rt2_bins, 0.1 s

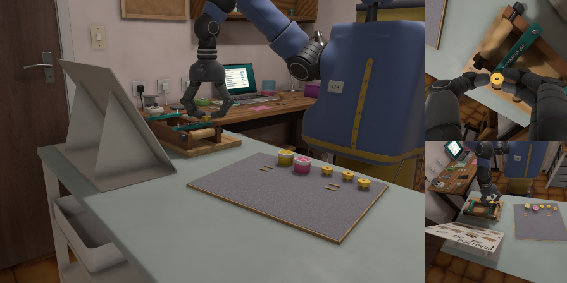R 640 -193 89, 0 0 -100, 53 -85 0, 21, tips 0 -23 158, 15 21 160, -15 21 160. Base. Camera 1281 591 319, -62 -73 -29, -76 64 0

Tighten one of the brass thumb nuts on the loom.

0 128 128 127 127 128 141 219 128 128 128 128 128 128 128 128 128 128 128 128
